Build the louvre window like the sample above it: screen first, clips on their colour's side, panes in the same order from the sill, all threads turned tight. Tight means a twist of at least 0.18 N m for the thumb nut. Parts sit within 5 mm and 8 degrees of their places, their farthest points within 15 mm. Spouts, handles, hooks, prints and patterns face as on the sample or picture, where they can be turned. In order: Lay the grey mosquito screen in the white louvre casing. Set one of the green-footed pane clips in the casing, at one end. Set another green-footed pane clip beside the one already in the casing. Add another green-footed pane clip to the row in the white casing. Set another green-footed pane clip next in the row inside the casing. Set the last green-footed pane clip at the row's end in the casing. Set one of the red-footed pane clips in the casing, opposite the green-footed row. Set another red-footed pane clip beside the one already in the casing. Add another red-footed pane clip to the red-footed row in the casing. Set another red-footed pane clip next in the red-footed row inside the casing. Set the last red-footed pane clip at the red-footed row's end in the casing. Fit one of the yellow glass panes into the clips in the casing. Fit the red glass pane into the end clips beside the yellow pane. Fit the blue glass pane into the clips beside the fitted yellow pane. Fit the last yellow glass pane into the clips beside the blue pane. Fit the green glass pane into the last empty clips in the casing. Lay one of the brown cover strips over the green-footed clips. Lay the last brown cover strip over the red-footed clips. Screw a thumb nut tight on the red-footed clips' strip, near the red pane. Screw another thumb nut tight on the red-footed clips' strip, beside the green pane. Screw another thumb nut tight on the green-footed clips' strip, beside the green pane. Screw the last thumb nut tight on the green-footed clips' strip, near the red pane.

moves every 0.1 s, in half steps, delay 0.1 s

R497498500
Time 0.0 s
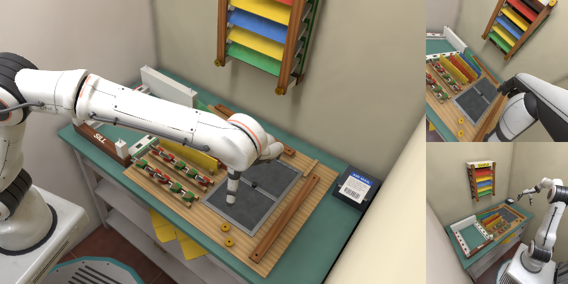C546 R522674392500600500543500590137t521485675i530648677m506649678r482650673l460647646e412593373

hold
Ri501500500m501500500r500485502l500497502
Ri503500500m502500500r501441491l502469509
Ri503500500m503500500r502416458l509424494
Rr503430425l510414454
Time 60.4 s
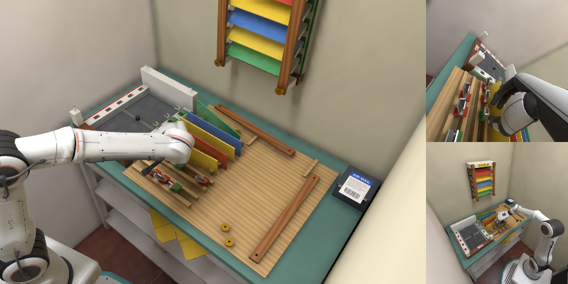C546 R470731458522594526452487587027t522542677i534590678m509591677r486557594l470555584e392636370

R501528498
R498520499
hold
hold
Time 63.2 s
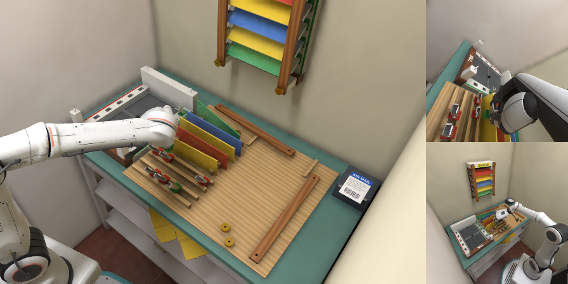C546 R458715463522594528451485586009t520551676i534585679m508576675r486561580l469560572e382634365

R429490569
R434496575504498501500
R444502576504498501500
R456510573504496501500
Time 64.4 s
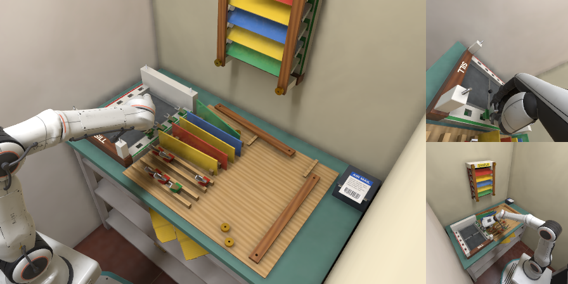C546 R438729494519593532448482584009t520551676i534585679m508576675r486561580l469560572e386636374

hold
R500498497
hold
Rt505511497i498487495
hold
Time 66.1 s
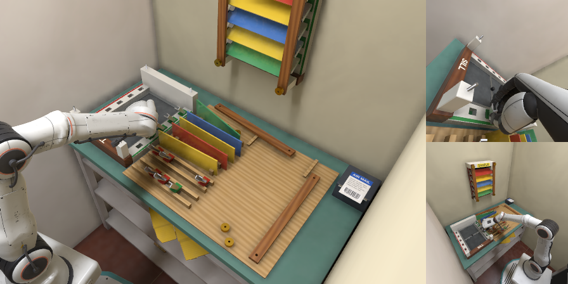C546 R439736495516594531453480586009t522550676i534584678m508576675r486561580l469560572e389637377

R500502497
hold
hold
Rt502506499i498493498
Rt499500500i500499500
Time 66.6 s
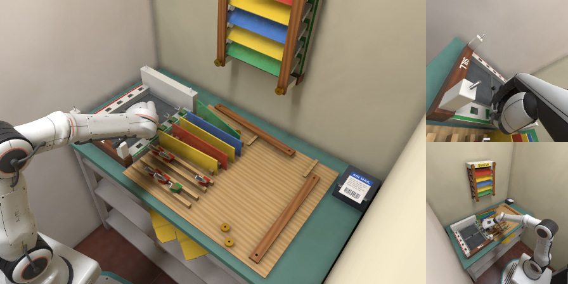C546 R439737495516594531453479586010t522550676i534584678m508576675r486561580l469560572e389637377

Rt500499500i500501500m500501500
Rt500499500i500502500m500502500
Rt501498499i500502499m500503500
Rt501498499i500503499m500504500
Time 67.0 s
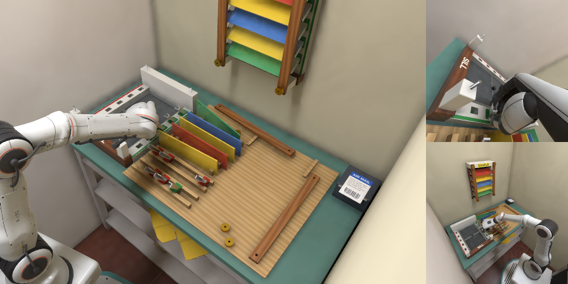C546 R439737494516594531453480586013t521548676i534587679m508577675r486561580l469560572e389637377

Rt500495500i500504500m500509502r500497504l501498504
Rt500496501m500509502r500496505l500499505
Ri499501500m500508502r500498509l501497508
Rr500499505l500499505
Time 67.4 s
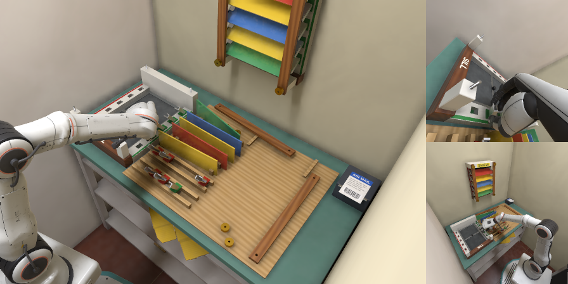C546 R439737495516594531453480586024t521543676i534591678m508587676r486558584l469558576e389637377

Rm500502501r500500503l500500504
Rr500500503l500500502
Rr500500503l501500502
Rr500500503
Rr500500503l501499502
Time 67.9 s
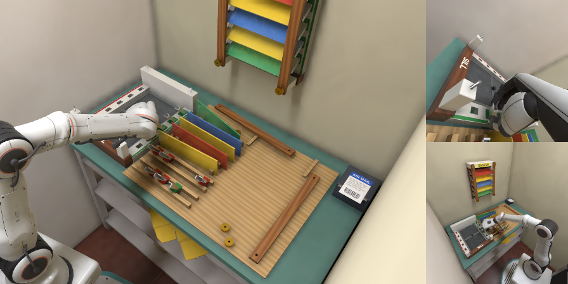C546 R439737495516594531453480586026t522543676i533590678m508590678r486557591l469557582e389637377

R498488499
R498470499
R504458488r500500501l500499501
R513460472
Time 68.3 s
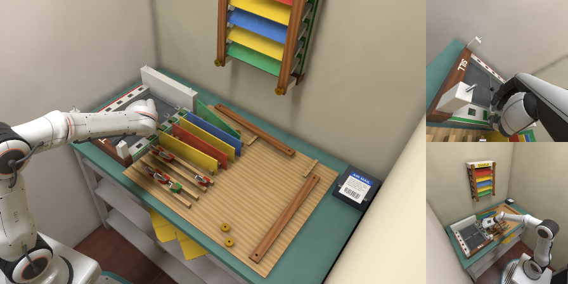C546 R439733494516594531453480586026t522543676i533590678m508590678r486557593l470556584e388637377

R523470449498500499500t500499500m500501500
R534480427
R539488413498500499500
R543492406497500497500
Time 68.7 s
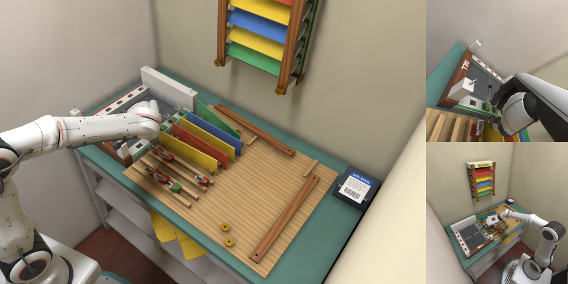C546 R446727479517593531452480586028t521542677i533590678m509591678r486557594l469555584e384635369

R541490407494500498500
R541490407494500498500
R543490409494500498500
R543490406494500498500
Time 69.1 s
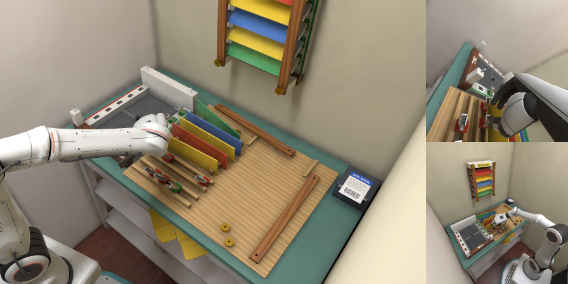C546 R454725462519593530452482586028t521542677i533590678m509591678r486557594l469555584e381634365

R540490409494500498500
R541490412494500498500
R539492421
R530496434496500499500
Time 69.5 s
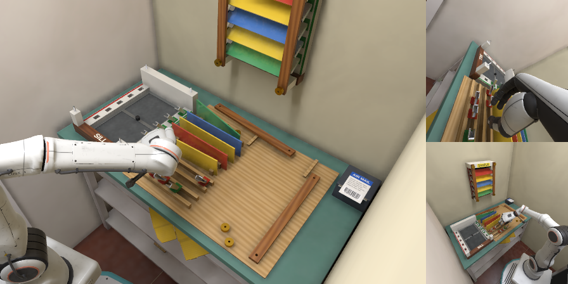C546 R464722441521593529452484586028t521542677i533590678m509591678r486557594l469555584e380634362

R522504451
R514516470
R507522485
R502522494
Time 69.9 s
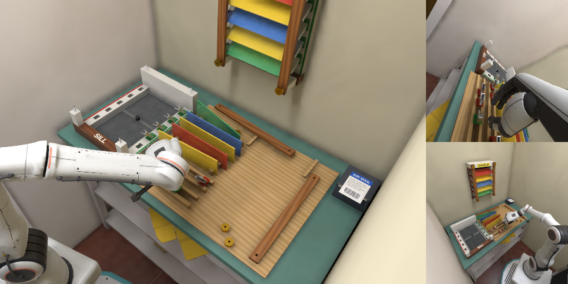C546 R468724433521594528451485586028t521542677i533590678m509591678r486557594l469555584e381634362

R501514498
hold
R498500499498500499500
hold
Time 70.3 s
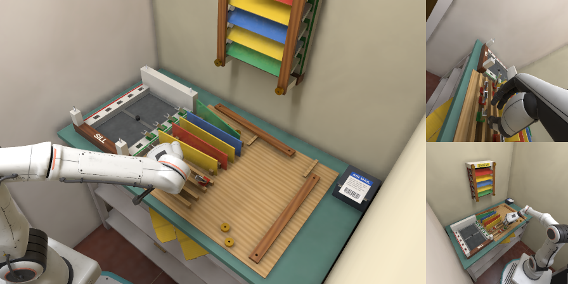C546 R468727433521594527452486586028t521542677i533590678m509591678r486557594l469555584e382634363

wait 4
R499500502
hold
hold
R500498500
hold
R500502500
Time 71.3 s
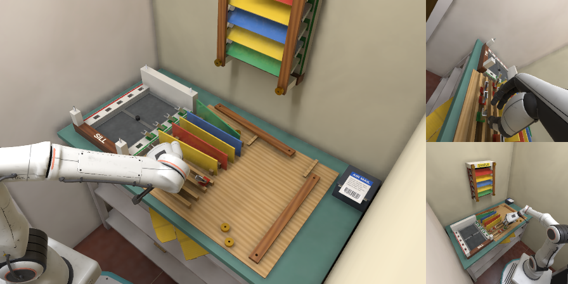C546 R468727433522594527452487586028t521542677i533590678m509591678r486557594l469555584e382634363

R500514500
R501526498
R501534498
R500534500
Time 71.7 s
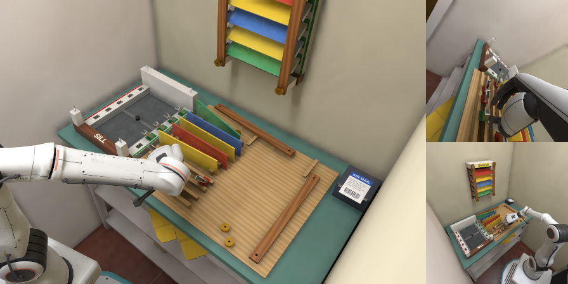C546 R468732433521594527451487586028t521542677i533590678m509591678r486557594l469555584e384635363

R500526500
R498518499
R500508500
hold
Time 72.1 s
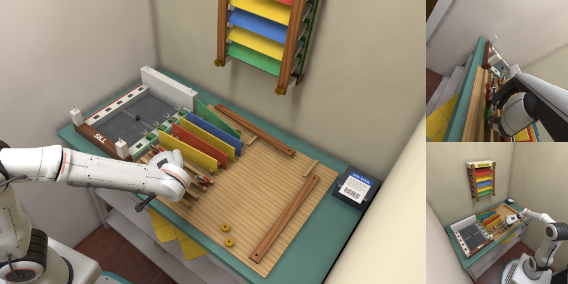C546 R469737433522594527452487586028t521542677i533590678m509591678r486557594l469555584e386635364

hold
R498498499t500503500i500498500m500498500
Rt500508500i500492500m500492500
Rt500502500i500498500m501500500
Rt500505499i500498499m500498499r500500499l501500499
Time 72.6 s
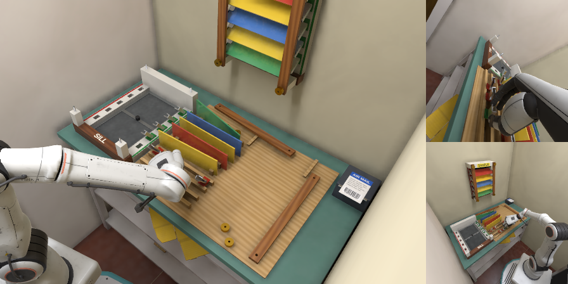C546 R469737433522594527451487586019t522546677i534586678m509586678r486557594l469555584e386635364

Rt501510497i499497498m500497498r500500496l501501496
Rt501515496i499493498m500492498
Rm500494498r500500496l501501496
Rt501510497i499492498r500500496l501501496
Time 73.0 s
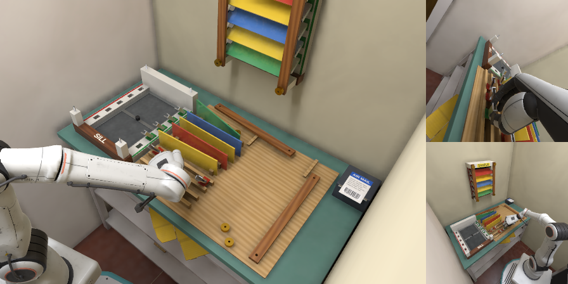C546 R469737433522594527451487586011t521552675i534587678m509581675r486557590l470556580e386635364

Ri498490498r500500496
Rt502508498m500499500r500501496l500501497
Ri498490497r500501496l500501497
R500498500
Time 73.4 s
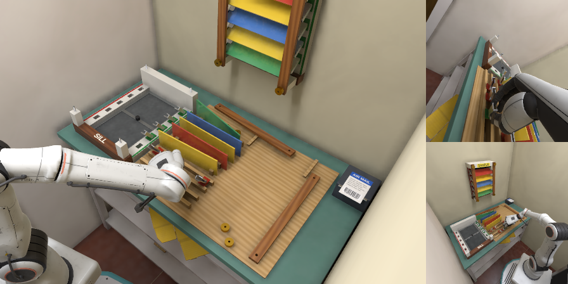C546 R468737433522594527452487586011t521552675i534586678m509580675r486557585l470558577e386635364

R500480500t503511497i499490497m500499500r499501496l500501497
R499458502
R496442505
R488434511i498489497m500499500r500502498l500501499
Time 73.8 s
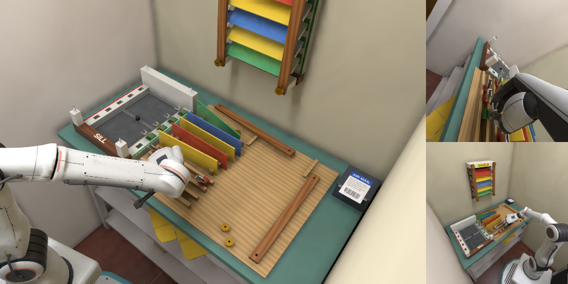C546 R468731433522594527451487586010t521552675i534586678m509579675r486558581l469559573e384635363

R475434531502500501500
R458438551
R446452567502498501500
R439468572504496501500
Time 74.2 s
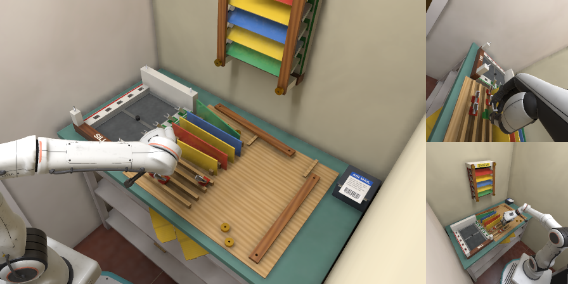C546 R460716443521594527451486586009t521552676i534586679m509578675r486560580l469560572e375634361

R434478578
R433486580504498501500
R432492581506498502500
R433500580506496502500
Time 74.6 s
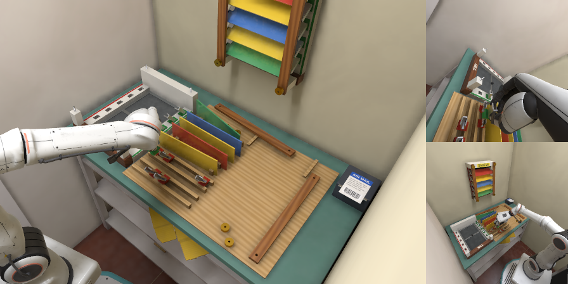C546 R445713461520594529450484585009t521552676i534586679m509578675r486560580l469560572e372634358

R434508578t504511497i497488496m500499500r499501499
R437518578504498501500
R450532562506498499500
R459548547507498501500
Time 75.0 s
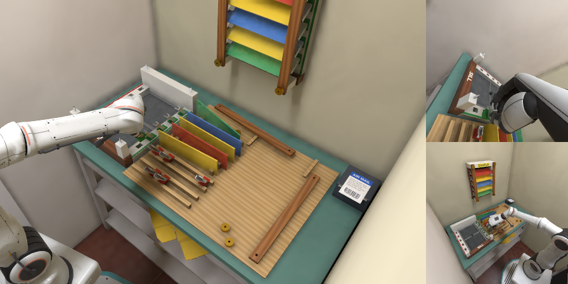C546 R433715476519593530449483584009t521551676i534586678m509577675r485561579l469560572e373634359

R476558527
R488558511
R497544503
R501524498
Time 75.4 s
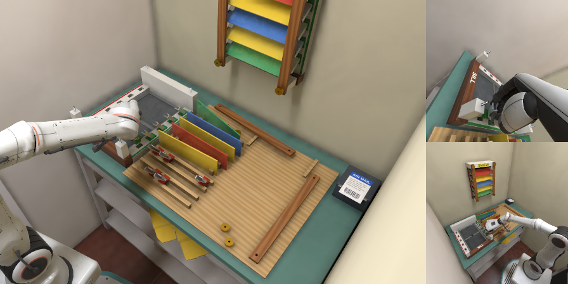C546 R428727481518593532448481584009t521551676i534586678m509577675r485561579l469560572e376634362

R501510496
hold
R501500498
hold
hold
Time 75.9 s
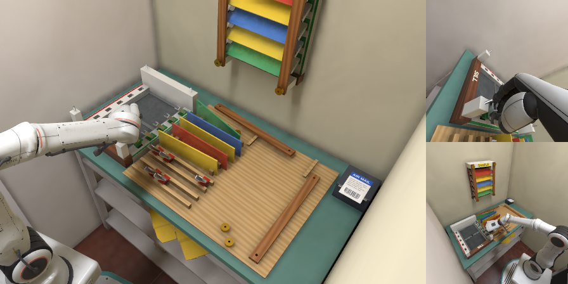C546 R428729481518593533448481583009t521551676i534586678m509577675r485561579l469560572e377634363

hold
R501508498505496507500
R504514498510494510500
R506514502508498506500
R503508505503500503500
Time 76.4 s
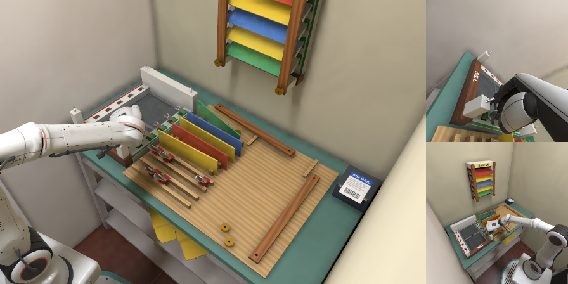C546 R429731482513592537447475581009t521551676i534586678m509577675r485561579l469560572e379634365

R501504506
R502504504
R500508500
R498514496
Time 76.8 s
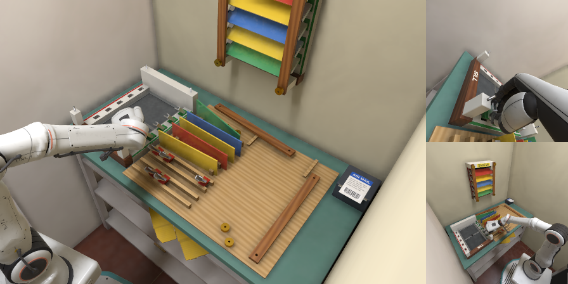C546 R429732483513592538447474581009t521551676i534586678m509577675r485561579l469560572e380634367

R498522496
R500528497
R501520498
hold
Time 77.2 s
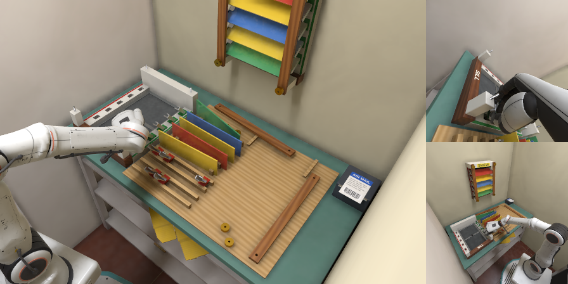C546 R429735482513591538447474581009t522551676i534585678m509576674r485561579l469560572e381634367

Ri498488496m500503502
R500508500
R500506500
R500496500
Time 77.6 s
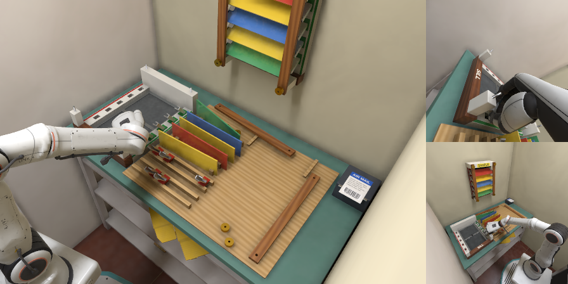C546 R429736482513591538447474581009t524550676i534585678m508576673r485561579l469560572e381635367

R500484500
R498476499498500499500t500510497i498489496m500503502
R497472497497502497500t501508498i498490497
R497476495494502495500t502508498
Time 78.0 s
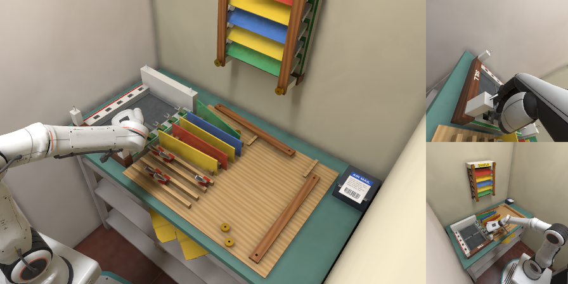C546 R429733482513592538447474581010t522550676i534585678m508578675r485561579l469560572e380634366

R497480495491502492500m500499500
R497488497494502495500t503509498
hold
R500500497t503510497
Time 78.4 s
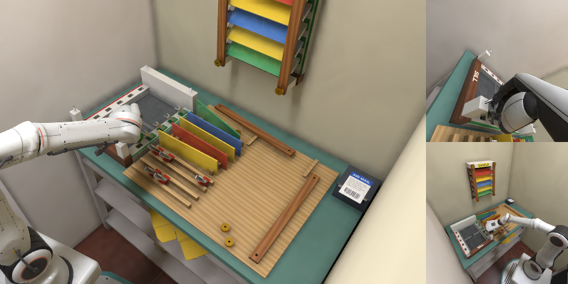C546 R428729482518593533448481583011t521550677i533585678m508578676r485561579l469560572e377634363

Rt503511497
hold
Ri498490497
hold
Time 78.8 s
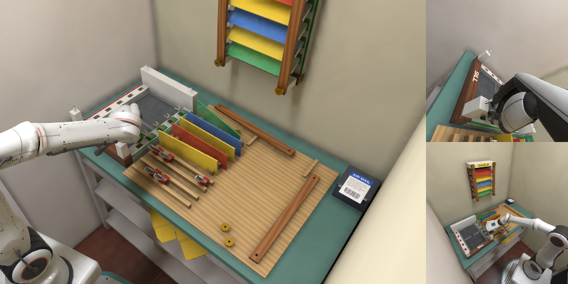C546 R428729481518593533448481583010t521550676i533585678m508578676r485561579l469560572e377634363

Rt503511497
Ri499489496
R503498503493500505500t503512496m500499499
R505500504487500510500
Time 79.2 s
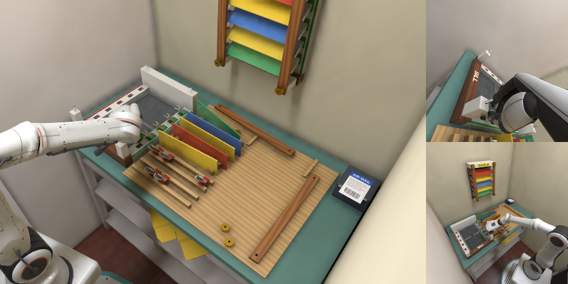C546 R428729481517593532448481583010t522550676i534585678m508578675r485561579l469560572e377634363

R505502507484500513500
R507502508483498515500
R507500508482498516500
R507500508482500516500
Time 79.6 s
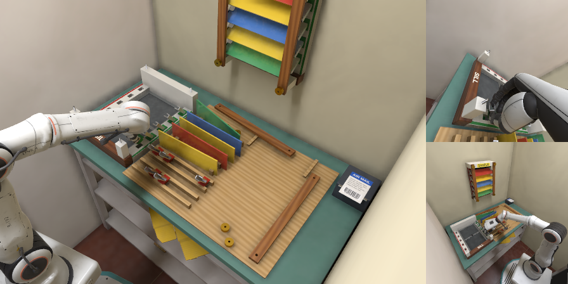C546 R429730483506598518449487585009t522551676i534585678m508577675r485561579l469560572e384635372

R507500508483500515500
R505502507486498514500
R505502507486498514500
R506502505488500511500t503511497i497488496
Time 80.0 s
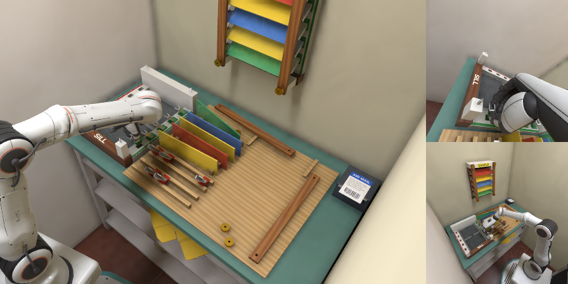C546 R429731484496600507449492586009t522551676i534585678m508577675r485561579l469560572e390637378

R503500503492500507500
hold
hold
hold
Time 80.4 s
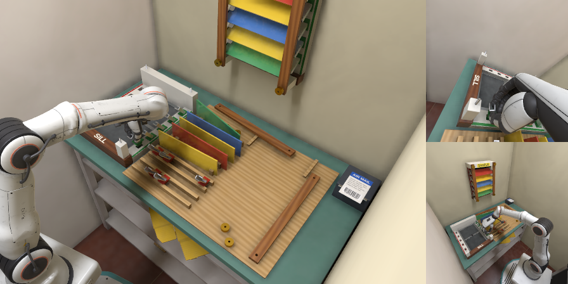C546 R430731484492600502449494586010t522550676i534585678m508577675r485561579l469560572e393639382

hold
R498500499500500497500
R497504497498500496500
R497506497
R498504499
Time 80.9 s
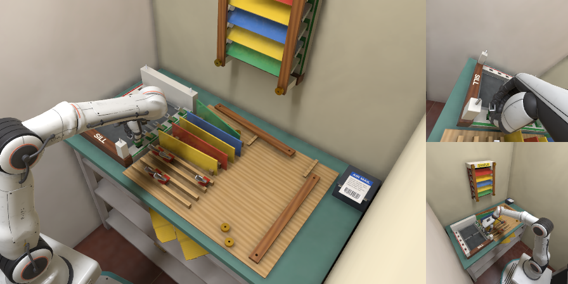C546 R430731484493600501449495586010t522550676i534585678m508577675r485561579l469560572e393638382

R500504500
R500504497
R500504497
R500504497
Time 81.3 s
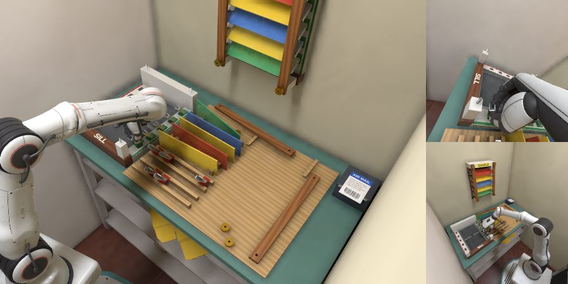C546 R430733484493600501449496586010t522550676i534585678m508577675r485561579l469560572e393639382

R498504499
R500504500
hold
hold
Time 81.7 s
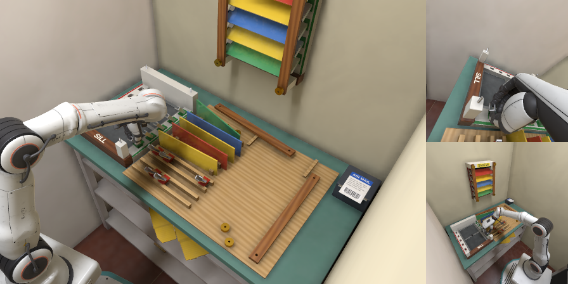C546 R430734484493600501449496586009t522550676i534585678m508577674r485561579l469560572e393639382

hold
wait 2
R498498496m500501501
hold
hold
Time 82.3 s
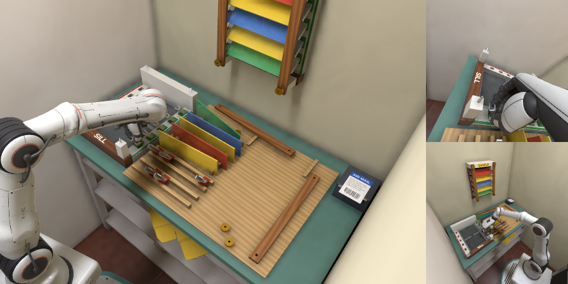C546 R430734484493600501449496586010t522550676i534585678m508577674r485561579l469560572e393639382

hold
R500504497
R500510497
R500514497
R498514499
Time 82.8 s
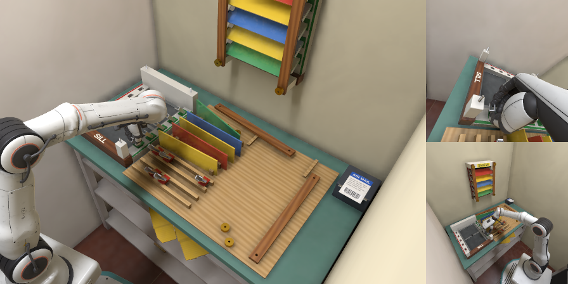C546 R430735484494600501449496586010t522550676i534585678m508577675r485561579l469560572e393639382

R498508499
hold
hold
Rt502506498i499494498
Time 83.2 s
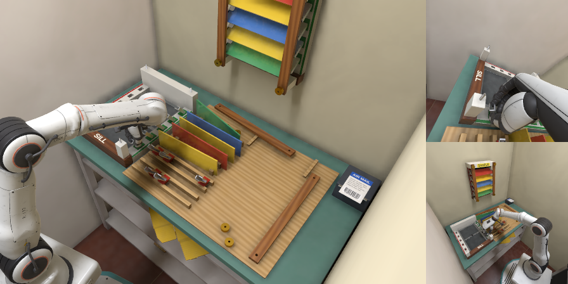C546 R430737484493600501449496586010t522550676i534585678m508577675r485561579l469560572e394639383

Rt500501500i500499500
Rt500499500i500501500m500501500
Rt500498500i500502500m500502500
Rt500498500i500502500m500503500
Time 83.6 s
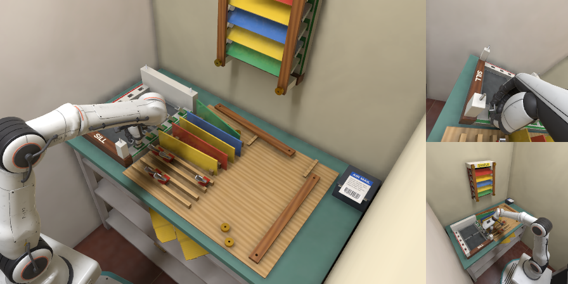C546 R430737484493600501449496586013t521549676i534587678m508578675r485561579l469560572e394639383

Rt500497500i500502500m500504501
Rt500495500i500504500m500509502r500500504l501497503
Ri500502499m501511502r500498505l500498504
Rm501509502r500497510l501497508
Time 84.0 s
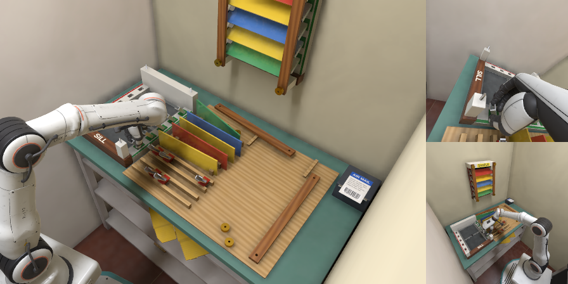C546 R430738484493600501449496586022t521545676i534590678m508585676r485560582l469558574e394639383

Rm501504501l501499505
Rm500500501r500500505
Rr500500503l501500502
Rr500500503l500500502
Rr500500503l500500502
